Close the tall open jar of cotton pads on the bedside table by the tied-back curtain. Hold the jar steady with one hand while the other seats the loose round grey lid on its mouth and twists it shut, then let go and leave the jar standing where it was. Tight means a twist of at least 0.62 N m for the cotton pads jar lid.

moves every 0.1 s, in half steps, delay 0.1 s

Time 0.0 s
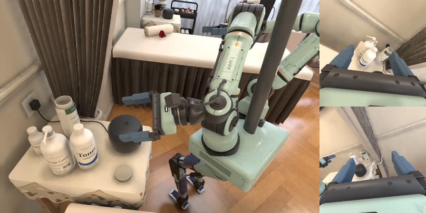C540 R563563468402507480481522596094e670537427 L486582330404529503492466594094e569532390

hold
Re489494493
Re474488484
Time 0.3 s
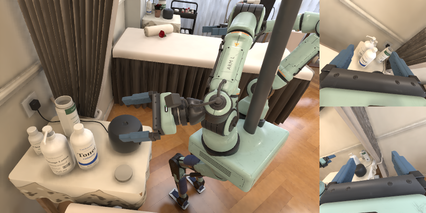C540 R563563468402507480481522596094e669537427 L486582330404529503492465594094e569532390

Re459480474
Re451478471
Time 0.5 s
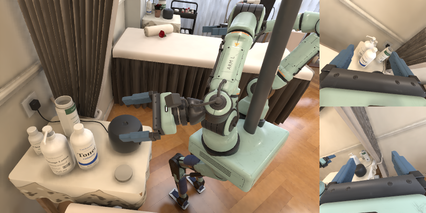C540 R563563468402507480482522596094e667536425 L486582330404529503492465594094e569532390

Re447478471
Re445480471
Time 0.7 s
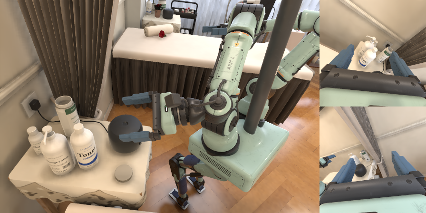C540 R563563468402507480482522596094e662534423 L486582330404529503492465594094e569532390

Re443482473
Re441484474
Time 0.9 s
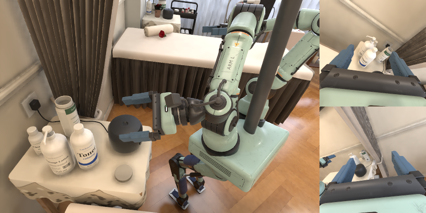C540 R563563468402507480482522596094e658533420 L486582330404529503492465594094e569532390

Re441484476
Re439486476
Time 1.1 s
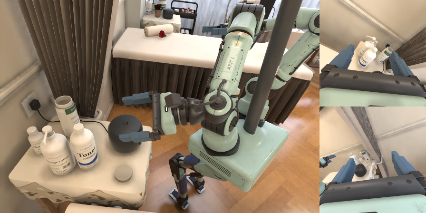C540 R563563468402507480482522596094e653531418 L486582330404529503492465594094e569532390

Re438488478
Re434490478
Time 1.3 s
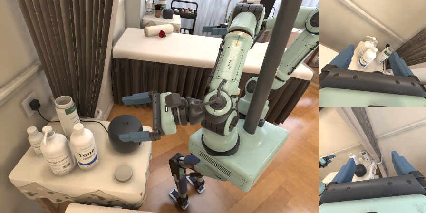C540 R563563468402507480482522596094e648530416 L486582330404529503492466594094e569532390

R493504495500498500500e445492487
R480510482502490500500e473494507
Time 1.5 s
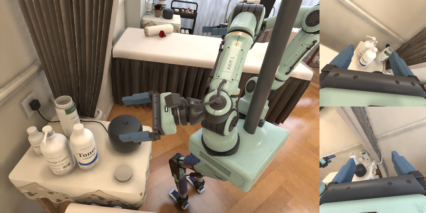C540 R563563468402507480482522596094e643530415 L486582330404529503492465594094e569532390

R460522464502482500500
R440532445504472500500
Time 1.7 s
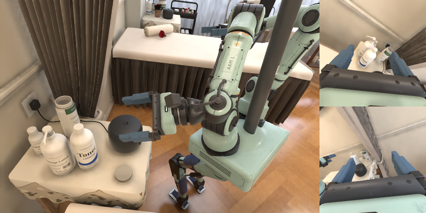C540 R561564466403507476478521595094e642529416 L486582330404529503492465594094e569532390

R425542431504466500500
R412548420506462497500
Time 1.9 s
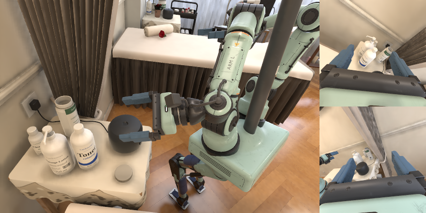C540 R555567461406508467469520593094e643529421 L487582330404529503492465594094e569532390

R405554415508462497500
R401556413508462497500
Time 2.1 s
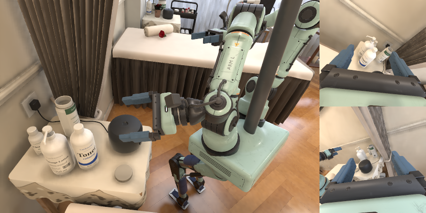C540 R548571454410509458460519590094e642529429 L486582330404529503492465594094e569532390

R399558411510464497500
R399558411510468495500
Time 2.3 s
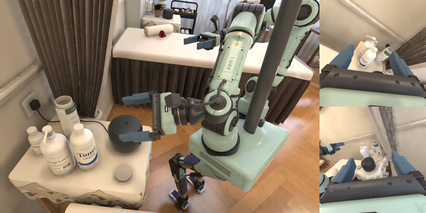C540 R540576447415510449451517585094e641530440 L487582330404529503492465594094e569532390

R401558409512472495500
R403556407512474495500
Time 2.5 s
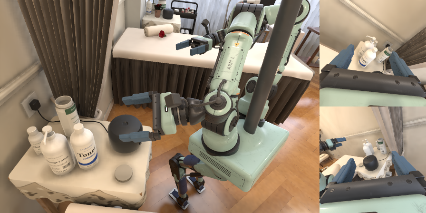C540 R532581439420513442444515581094e638533452 L486582330404529503492465594094e569532390

R404556405512476495500
R408556402512480495500e412582631
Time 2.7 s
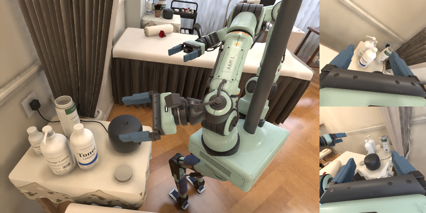C540 R524585432424516436438514577094e633538464 L487582330404529503492465594094e569532390

R410556400512482495500
R414554398514486495500
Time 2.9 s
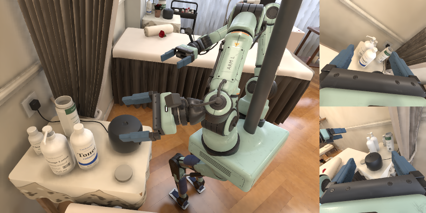C540 R517590424428519433434512574094e625545474 L486582330404529503492466594094e569532390

R417554393514488495500
R423554389514492495500
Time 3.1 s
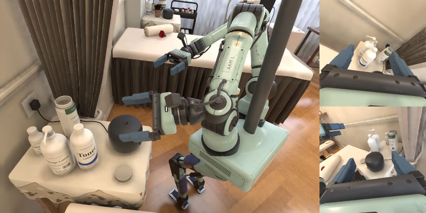C540 R510594415431522431431510572094e615551478 L487582330404529503492466594094e569532390

R429552384513494493500
R434550380511496493500e374578506
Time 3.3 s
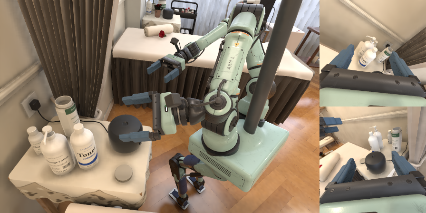C540 R504598406433525430430509570094e605556479 L486582330404529503492466594094e569532390

R440548379514496495500e369616517
R449544384512498495500
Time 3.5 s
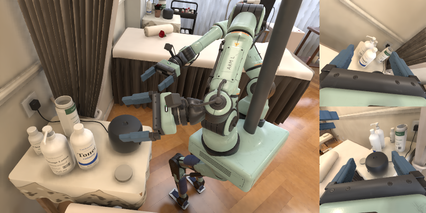C540 R499602396434528430429508570094e595563480 L487582330404529503492465594094e569532390

R456538396510500495500
R458536398510504495500
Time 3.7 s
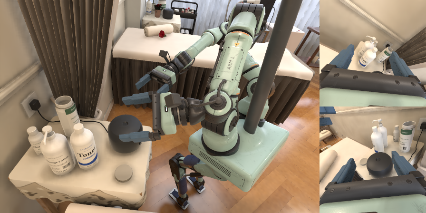C540 R496604389435531430428507569094e590569481 L486582330404529503492466594094e569531390

R457538388510506495500
R458542375511508493500
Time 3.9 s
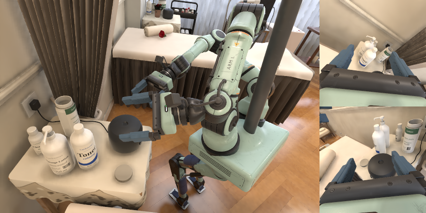C540 R492608378435534432429506570094e577581477 L487582330404529503492465594094e569531390

R459544371511510493500
R465544369513514493500
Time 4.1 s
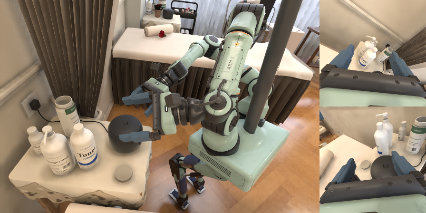C540 R489611368435537434431505572094e569585469 L486582330404529503492465594094e569531390

R469546370513518493500
R476550372515526492500
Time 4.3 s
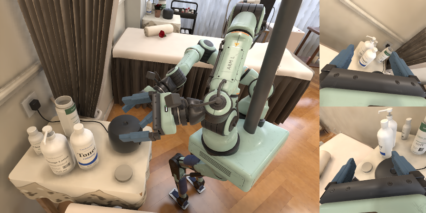C540 R487615357433541438434504575094e562587459 L486582330404529503492466594094e569531390

R480552377515532491500
R492554394515540491500
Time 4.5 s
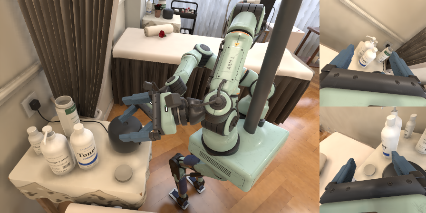C540 R485619347429545446440502580094e557589447 L486582330404529503492466594094e569531390

R500552416513544489500
R509552443509548489500
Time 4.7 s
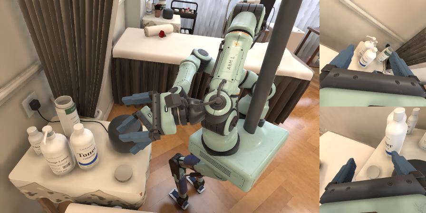C540 R485623339425550456449501586094e554589436 L486582330404529503492465594094e569531390

R513552467507548489500
R515556487505548491500
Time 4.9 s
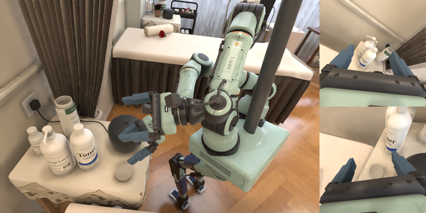C540 R485627336422553467461500592094e553590426 L486582330404529503492465594094e569531390

R514560501503544492500
R509566505503536494500
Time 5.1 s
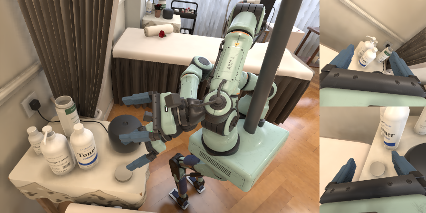C540 R487632335420555478474500596094e553591420 L486582330404529503492465594094e569531390

R499568508501526494500
R494554505502516496500
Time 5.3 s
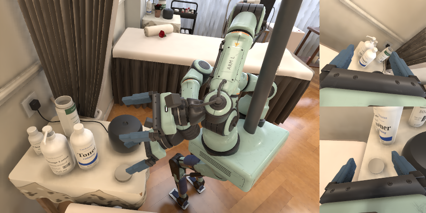C540 R487638336419557485482500598094e553594416 L486582330404529503492465594094e569531390

R494532505
R498512500
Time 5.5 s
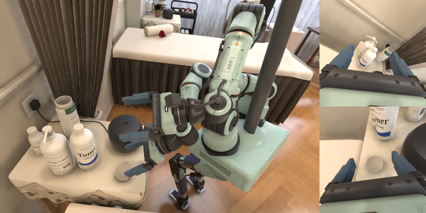C540 R486641336419558488485500599094e553595415 L486582330404529503492465594094e569531390

hold
hold
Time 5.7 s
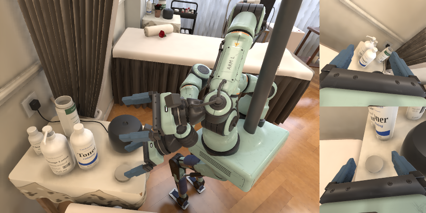C540 R486642336419558488486500599094e553596415 L486582330404529503492465594094e569531390

R490522497500500500490
R479542494
R471566491e496550480
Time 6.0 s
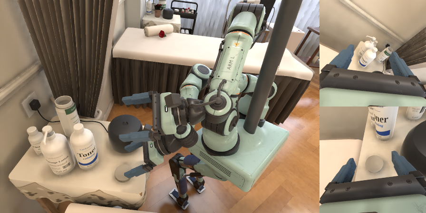C540 R486643336419558488486500599084e553597414 L486582330404529503492465594094e569531390

R471572491
R477568492
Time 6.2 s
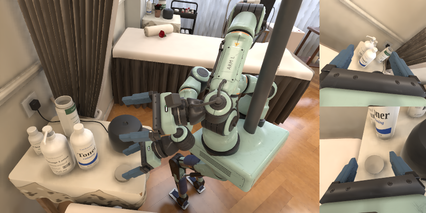C540 R483648335419558489486500599084e552602412 L486582330404529503492465594094e569531390

R486556497
R494534499
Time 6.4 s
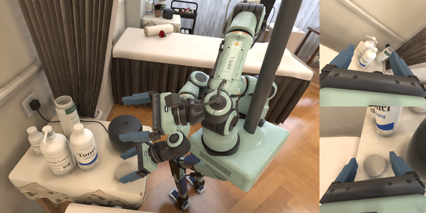C540 R481654335419558489486500599084e552605411 L486582330404529503492465594094e569531390

R498518500
hold
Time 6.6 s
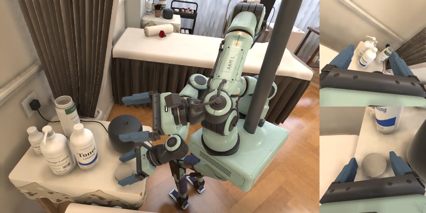C540 R481657335419558489486500599084e552606410 L486582330404529503492465594094e569531390

hold
hold
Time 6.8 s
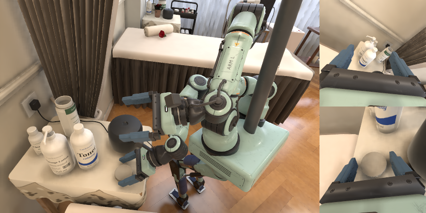C540 R481657335419558488486500599084e552606410 L486582330404529503492465594094e569531390

R500500500500500500460
R500500500500500500460
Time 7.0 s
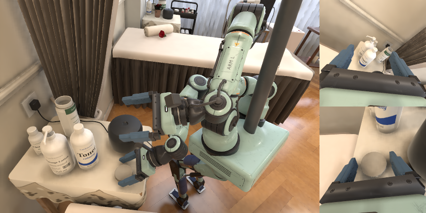C540 R481657335419558488486500599080e552606410 L486582330404529503492465594094e569531390

R500500500500500500460
R500500500500500500490
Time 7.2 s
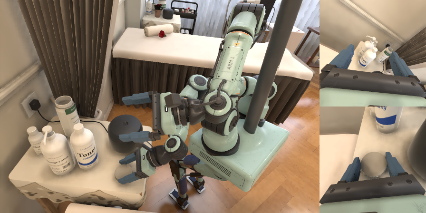C540 R481657335419558488486500599065e552606410 L486582330404529503492465594094e569531390

R500496500500500500490
R500482500500500500490
R500460500
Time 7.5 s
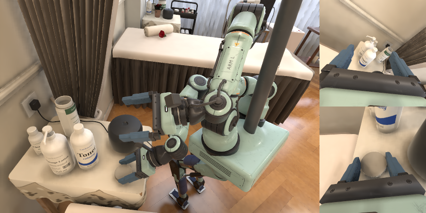C540 R481657335419558489486500599065e552606410 L486582330404529503492465594094e569531390

R500434500
R502410502500498500500
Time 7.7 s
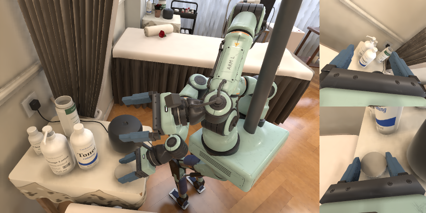C540 R481654335419557488486500599065e552603411 L486582330404529503492465594094e569531390

R507386511500496500500
R514372521500492500500
